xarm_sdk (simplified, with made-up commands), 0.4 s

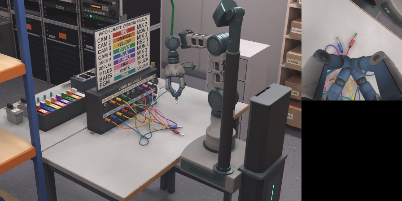R 390 -92 1053, -22 13 -97, 21 97 8, 4, tips 0 -15 155, 9 0 153, 0 8 153, -14 0 155. Base. Camera -863 1605 2016, 58 -69 -43, -77 -64 0
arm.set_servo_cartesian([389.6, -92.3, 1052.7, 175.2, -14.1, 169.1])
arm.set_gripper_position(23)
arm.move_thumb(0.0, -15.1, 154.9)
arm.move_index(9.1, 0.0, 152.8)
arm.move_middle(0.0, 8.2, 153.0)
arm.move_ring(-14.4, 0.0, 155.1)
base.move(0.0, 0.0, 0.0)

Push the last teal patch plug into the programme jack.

arm.set_servo_cartesian([423.5, -125.6, 1062.4, 174.3, -8.0, 140.9])
arm.set_gripper_position(0)
arm.move_thumb(0.0, 2.7, 144.4)
arm.move_index(-13.7, 0.0, 136.6)
arm.move_middle(0.0, -14.5, 136.0)
arm.move_ring(13.6, 0.0, 135.8)
base.move(0.2, 0.0, 0.0)
